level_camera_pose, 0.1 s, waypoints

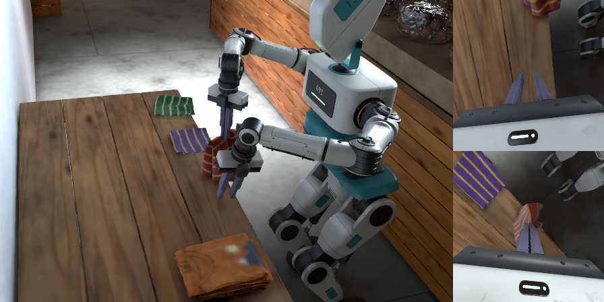R 47 902 1542, 0 100 0, 85 0 -52, 2. L 53 953 1273, -21 96 18, 94 14 31, 28. Base. Camera 1864, 3 53 85, 100 -6 0
R512726635500600500585500448002 L513738568479596518594514531028 B500500500

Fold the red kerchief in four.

R518726645500600501599500485005 L513738568479596518594514531029 B499500500
